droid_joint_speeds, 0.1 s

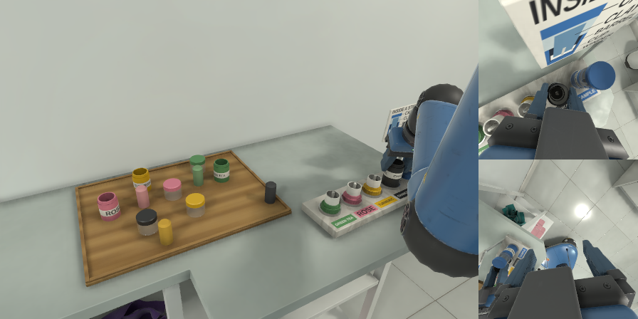R joints 0 38 77 0 -115 10, 637 -213 205, 0 0 -100, -17 -99 0, 94. L joints -21 9 94 -9 -76 19, 575 62 80, 49 -2 -87, -4 -100 0, 40. Torso joints 764. Base. Camera -103 397 475, 86 6 -51, 8 -100 1

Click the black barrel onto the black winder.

[0.00, 0.01, -0.02, 0.00, 0.01, 0.00, 0.00, 0.00, 0.01, -0.01, 0.00, 0.00, 0.00, 0.45, 0.000, 0.000, 0.000, 0.00]
